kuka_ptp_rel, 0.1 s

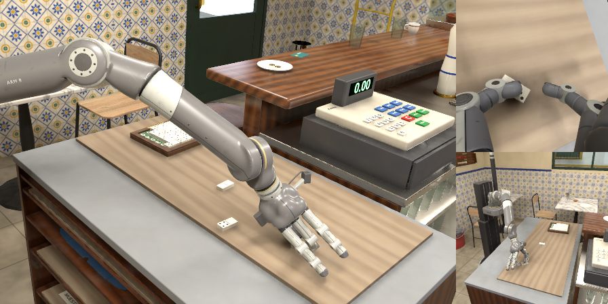R joints 27 68 -20 55 40 36 19, 789 -489 34, 53 -21 -82, -13 -98 17, 30, tips 0 -27 157, 30 125 157, 0 26 160, -30 125 157. Torso joints 827. Base. Camera 80 -1200 738, 49 75 -44, 85 -52 7

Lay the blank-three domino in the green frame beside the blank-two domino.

PTP_REL {A1 -2.22, A2 -0.44, A3 -3.01, A4 0.91, A5 -3.32, A6 3.66, A7 2.51}
GRIP(32.5)
